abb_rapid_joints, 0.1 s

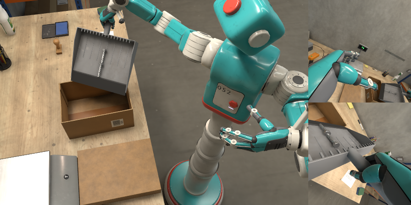R joints -54 49 104 92 54 -100 -8, 23 -533 1229, -23 1 -97, 59 -79 -15, 5, tips 12 22 83, 17 50 86, 3 25 70, -5 20 58, -13 24 60. L joints 87 33 -19 87 102 -79 76, 333 66 1508, -27 -95 -16, -96 27 4, 63, tips 10 8 81, 14 -69 82, 3 -70 83, -8 -70 80, -19 -69 68. Torso joints 576. Camera 649 78 1958, -48 -30 -82, -55 83 1
T_ROB_R: MoveAbsJ [-53.5,48.6,104.4,91.6,53.6,-100.3,-7.7], vmax, fine, tool0;
T_ROB_R: g_MoveTo 5.2;
T_ROB_R: Set_thumb [11.6,22.0,82.6];
T_ROB_R: Set_index [16.8,49.5,85.5];
T_ROB_R: Set_middle [3.4,24.8,69.7];
T_ROB_R: Set_ring [-5.1,20.3,57.8];
T_ROB_R: Set_little [-13.0,23.7,59.5];
T_ROB_L: MoveAbsJ [86.8,32.9,-19.2,87.2,101.6,-78.9,75.7], vmax, fine, tool0;
T_ROB_L: g_MoveTo 63.4;
T_ROB_L: Set_thumb [9.9,7.6,81.3];
T_ROB_L: Set_index [13.9,-69.4,82.1];
T_ROB_L: Set_middle [2.6,-69.7,82.7];
T_ROB_L: Set_ring [-8.3,-70.2,80.2];
T_ROB_L: Set_little [-18.6,-68.6,67.6];
Set_torso [575.9];

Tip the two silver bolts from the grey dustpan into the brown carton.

T_ROB_R: MoveAbsJ [-55.0,54.3,103.3,94.4,49.9,-106.0,-3.5], vmax, fine, tool0;
T_ROB_R: g_MoveTo 0.0;
T_ROB_R: Set_thumb [9.2,30.9,80.4];
T_ROB_R: Set_index [16.1,43.0,84.5];
T_ROB_R: Set_middle [3.5,22.5,67.5];
T_ROB_R: Set_ring [-4.2,19.0,50.5];
T_ROB_R: Set_little [-12.5,24.3,60.2];
